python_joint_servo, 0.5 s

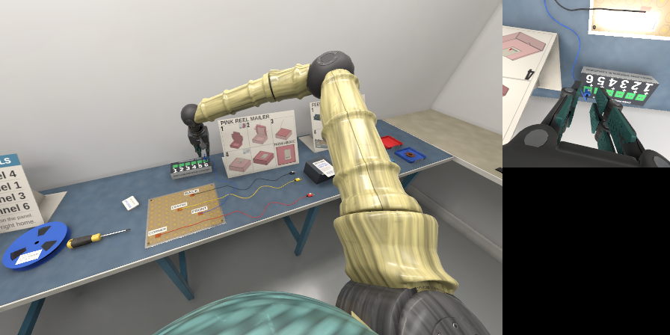R joints 115 29 54 92 92 62 -102, 883 -138 156, 31 -10 -94, 30 95 0, 26. Torso joints 673. Base. Head -25 41. Camera 126 -37 680, 68 -32 -66, -43 -90 0
arm.servo_j([1.999, 0.503, 0.942, 1.603, 1.607, 1.077, -1.781])
arm.gripper.move(0.026)
torso.move(0.673)
base.move(0.000, 0.000, 0.000)
head.move(-0.445, 0.716)

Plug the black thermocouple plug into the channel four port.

arm.servo_j([2.113, 0.589, 0.818, 1.885, 1.417, 1.156, -1.239])
arm.gripper.move(0.029)
